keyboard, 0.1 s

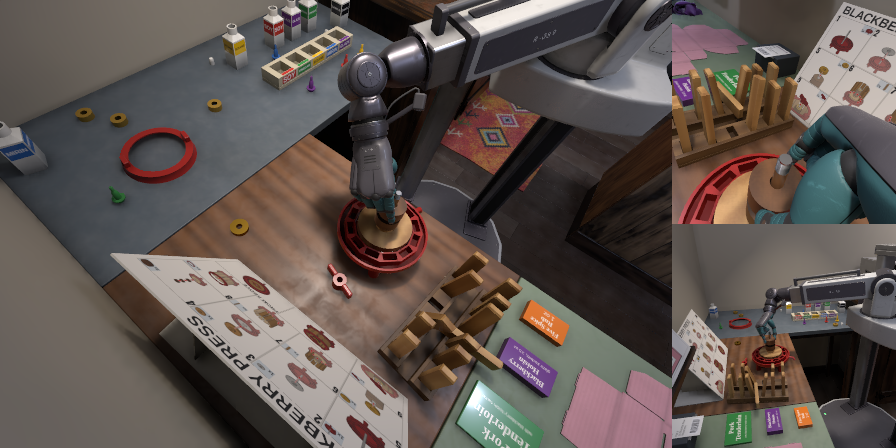R 158 493 352, 42 90 -6, -14 0 -99, 22, tips 15 16 122, 15 74 123, 7 33 70, -8 29 65, -17 31 57. Base. Camera 641, 9 85 53, 99 -10 0

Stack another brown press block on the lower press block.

> f3 x16
